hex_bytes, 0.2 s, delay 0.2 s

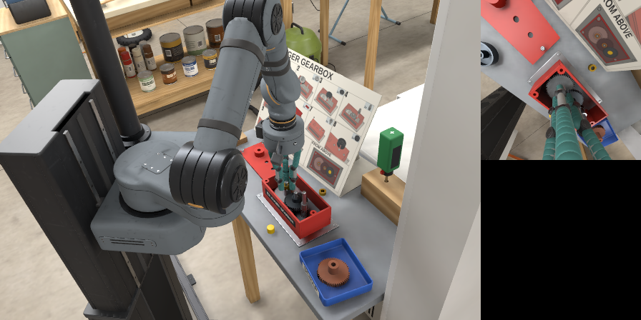R 34 789 826, 0 100 0, 88 0 47, 18. Base. Camera 1722, -7 64 76, 99 11 0

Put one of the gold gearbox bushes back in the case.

8008007DF800800800BF3800800800
